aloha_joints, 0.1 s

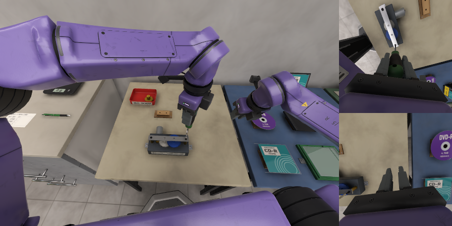R joints 157 96 39 137 47 114 11, 398 -334 152, 30 -3 -95, -9 -100 0, 20. L joints 135 -1 76 88 107 97 99, 357 -112 240, 0 1 -100, 75 -66 0, 33. Torso joints 666. Base. Head -8 52. Camera 124 -11 575, 61 -9 -79, -15 -99 0
[2.361, -0.021, 1.329, 1.545, 1.863, 1.693, 1.733, 0.36, 2.732, 1.672, 0.685, 2.397, 0.816, 1.987, 0.188, 0.21, 0.666, 0.000, 0.000, 0.000, -0.146, 0.908]

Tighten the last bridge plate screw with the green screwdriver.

[2.330, -0.022, 1.349, 1.539, 1.823, 1.705, 1.177, 0.01, 2.732, 1.671, 0.684, 2.396, 0.817, 1.986, 0.188, 0.21, 0.666, 0.000, 0.000, 0.000, -0.146, 0.908]
